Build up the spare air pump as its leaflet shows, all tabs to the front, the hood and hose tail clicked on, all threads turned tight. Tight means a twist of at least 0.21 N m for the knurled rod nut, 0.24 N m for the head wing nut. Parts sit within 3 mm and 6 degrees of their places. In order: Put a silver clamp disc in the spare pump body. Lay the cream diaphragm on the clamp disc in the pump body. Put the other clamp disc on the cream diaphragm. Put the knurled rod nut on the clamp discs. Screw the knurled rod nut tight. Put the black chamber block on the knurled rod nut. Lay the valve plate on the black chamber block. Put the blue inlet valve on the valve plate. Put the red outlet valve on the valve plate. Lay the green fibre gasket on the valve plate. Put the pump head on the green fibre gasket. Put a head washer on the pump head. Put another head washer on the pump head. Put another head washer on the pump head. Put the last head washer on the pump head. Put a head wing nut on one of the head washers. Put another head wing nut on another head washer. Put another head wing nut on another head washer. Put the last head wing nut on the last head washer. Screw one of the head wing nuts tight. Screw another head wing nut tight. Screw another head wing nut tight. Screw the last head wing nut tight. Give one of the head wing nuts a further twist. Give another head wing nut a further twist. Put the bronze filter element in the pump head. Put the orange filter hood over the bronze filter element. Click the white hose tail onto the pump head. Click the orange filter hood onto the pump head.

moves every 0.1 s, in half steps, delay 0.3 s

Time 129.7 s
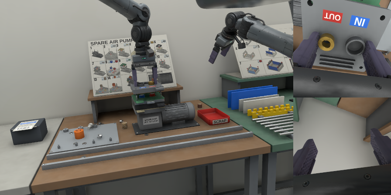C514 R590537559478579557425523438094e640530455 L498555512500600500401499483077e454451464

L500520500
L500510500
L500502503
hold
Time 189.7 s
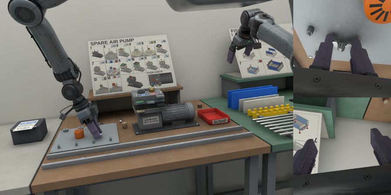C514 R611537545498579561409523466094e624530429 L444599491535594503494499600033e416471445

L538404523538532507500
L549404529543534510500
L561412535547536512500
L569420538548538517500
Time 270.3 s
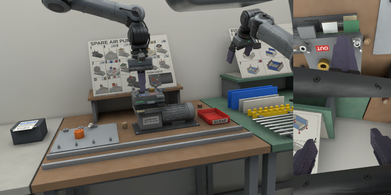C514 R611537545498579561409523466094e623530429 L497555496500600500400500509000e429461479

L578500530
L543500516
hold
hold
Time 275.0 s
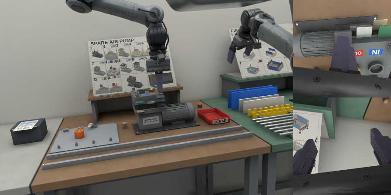C514 R611537545498579561409523466094e623530429 L511558496500600501400499509000e444461493

L507500552
L510498539
L514500522
L519500513
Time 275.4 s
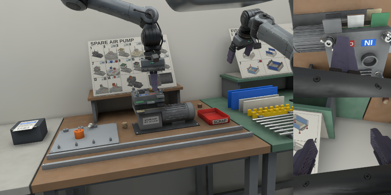C514 R611537545498579561409523466094e624530429 L508558502499600500400499509000e442459493

L537500503
L550500494
L546500489
L530500482e520498514
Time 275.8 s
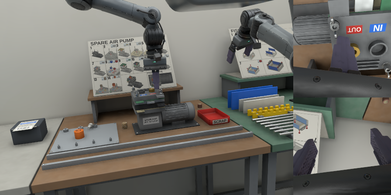C514 R611537545498579561409523466094e624530430 L510558508499600500400499509000e446459495

L510500465
L498500449
L490500448
L489500459
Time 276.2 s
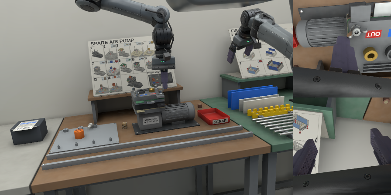C514 R611537545498579561409523466094e624530430 L519558506499600501400499509000e453460500

L486500475
L481502487
L463502497
L449502504
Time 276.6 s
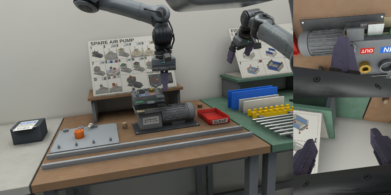C514 R611537545498579561409523466094e623530429 L518558497499600501400499509000e451461499

L452500512
L472500519
L491500536
L503500553e513490512
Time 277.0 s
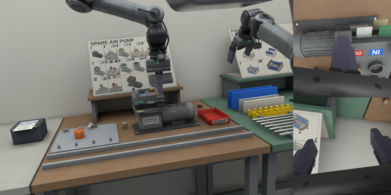C514 R611537545498579561409523466094e623530429 L511558496500600501400499509000e444461494

L507500552e516490515
L508498540e516496513
L514500522e513496512
L516500513
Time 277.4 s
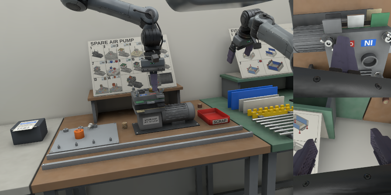C514 R611537545498579561409523466094e624530429 L508558502499600500400499509000e442459493

L514500507
hold
hold
hold
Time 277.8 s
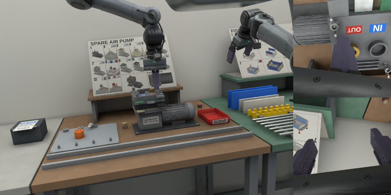C514 R611537545498579561409523466094e624530429 L510558508499600500400499509000e446458496

L526500496
L547500494
L546500487
L528500481
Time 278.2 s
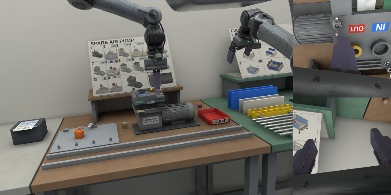C514 R611537545498579561409523466094e624530429 L511558509499600500400499509000e446458496

L509500464
L498502449
L491502450
L489500459
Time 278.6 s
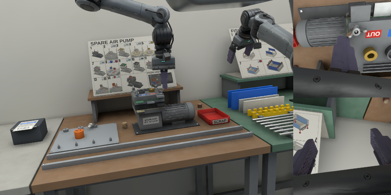C514 R611537545498579561409523466094e624530429 L519558506499600501400499509000e453460500

L486500475
L480500488
L463500497e467488480
L450500506e455482472
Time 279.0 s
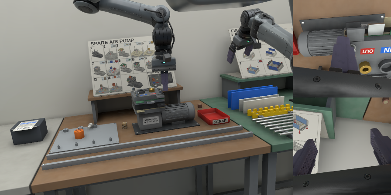C514 R611537545498579561409523466094e623530429 L518558497499600501400499509000e451462498

L454500511
L470500518
L491500536
L503500553
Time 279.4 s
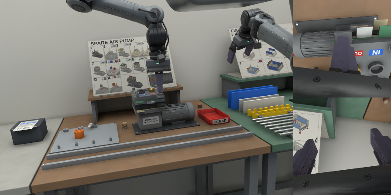C514 R611537545498579561409523466094e623530429 L511558496500600501400500509000e444460494

L507500552
L510500539
L514500522
L522500513
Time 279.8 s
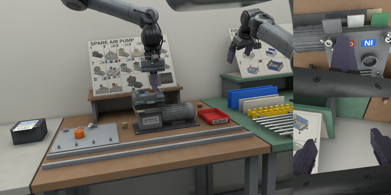C514 R611537545498579561409523466094e624530429 L507558501499600500400499509000e442459493

L538500504
L547498497
L536490496
L511482501
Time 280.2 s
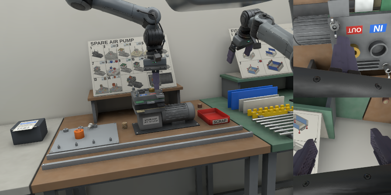C514 R611537545498579561409523466094e624530429 L510558508499600500400499509000e446459496

L497482518e501478504
L496486538
L496492569
L493498593
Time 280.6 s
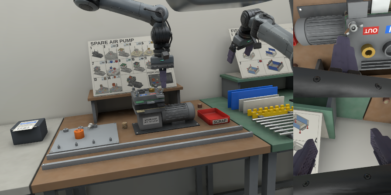C514 R611537545498579561409523466094e624530429 L517556508499600501400499509000e451459499

L492500589
L495498568
L497500537
hold
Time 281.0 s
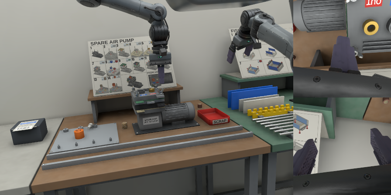C514 R611537545498579561409523466094e624530429 L516555522499600500400499509000e453456501

L500500500
hold
L500502500
L500508497
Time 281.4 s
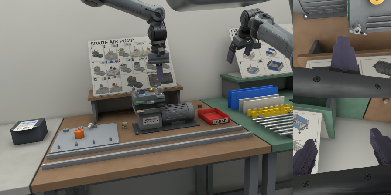C514 R611537545498579561409523466094e624530429 L515554532499600500400499509000e456456502

L499516496499502498500
L500516497
L499510496
L498504476e490498495
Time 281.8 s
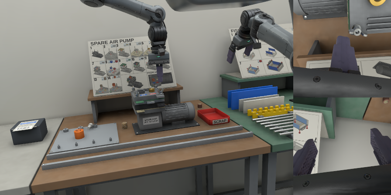C514 R611537545498579561409523466094e624530429 L515555532499600501400499509000e456456502

L492502454e481496490
L491502450
L492500460
L489500475
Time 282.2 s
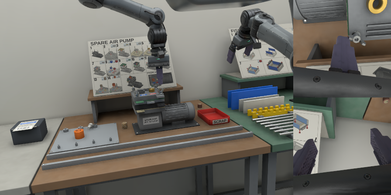C514 R611537545498579561409523466094e624530429 L515557529500600500400500510000e455457501

L480500488
L463500497
L450500506
L455500512
